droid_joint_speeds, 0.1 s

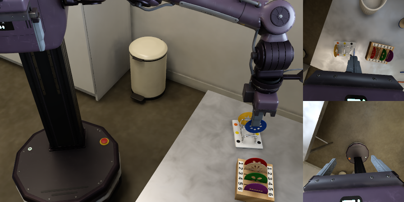R joints 148 1 -102 87 -84 58 173, 371 63 319, 0 0 -100, 0 -100 0, 110. L joints 116 23 113 58 71 37 83, 473 629 108, 2 4 -100, 97 -23 1, 0. Torso joints 665. Camera 1004 284 735, -71 10 -70, 13 99 0

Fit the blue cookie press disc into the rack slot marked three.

[0.00, -0.01, 0.00, -0.01, 0.00, 0.00, 0.00, 0.00, -0.17, -0.56, -0.11, 0.18, -0.37, -0.36, -0.06, 1.00, 0.000]
